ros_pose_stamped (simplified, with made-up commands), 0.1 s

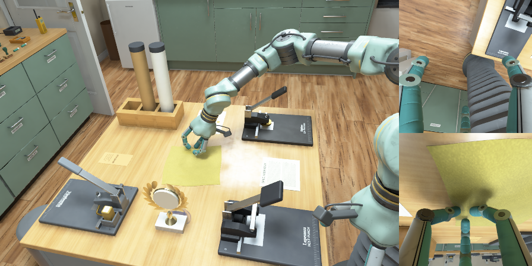R 420 -680 16, 36 -23 -90, 88 42 24, 19, tips 0 -19 142, 15 9 142, -15 8 142. L 453 -11 268, 0 0 -100, 0 -100 0, 142, tips 0 82 147, 71 -41 147, -71 -41 147. Camera 795 100 756, -37 -70 -61, -85 52 -8
right_pose: {position: {x: 0.4196, y: -0.6805, z: 0.0157}, orientation: {x: 0.539, y: 0.813, z: 0.001, w: 0.218}}
right_gripper: {position: 0.0191}
right_thumb: {thumb_x: 0.0000, thumb_y: -0.0187, thumb_z: 0.1423}
right_index: {index_x: 0.0149, index_y: 0.0087, index_z: 0.1421}
right_middle: {middle_x: -0.0145, middle_y: 0.0082, middle_z: 0.1418}
left_pose: {position: {x: 0.4534, y: -0.0107, z: 0.2681}, orientation: {x: -1.000, y: -0.001, z: 0.001, w: 0.001}}
left_gripper: {position: 0.1421}
left_thumb: {thumb_x: 0.0000, thumb_y: 0.0820, thumb_z: 0.1466}
left_index: {index_x: 0.0711, index_y: -0.0410, index_z: 0.1465}
left_middle: {middle_x: -0.0711, middle_y: -0.0410, middle_z: 0.1465}

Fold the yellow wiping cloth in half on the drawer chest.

right_pose: {position: {x: 0.4185, y: -0.6781, z: 0.0117}, orientation: {x: 0.539, y: 0.813, z: 0.003, w: 0.219}}
right_gripper: {position: 0.0136}
right_thumb: {thumb_x: 0.0000, thumb_y: -0.0177, thumb_z: 0.1433}
right_index: {index_x: 0.0129, index_y: 0.0077, index_z: 0.1420}
right_middle: {middle_x: -0.0125, middle_y: 0.0072, middle_z: 0.1418}
left_pose: {position: {x: 0.4535, y: -0.0105, z: 0.2682}, orientation: {x: -1.000, y: -0.001, z: 0.000, w: 0.000}}
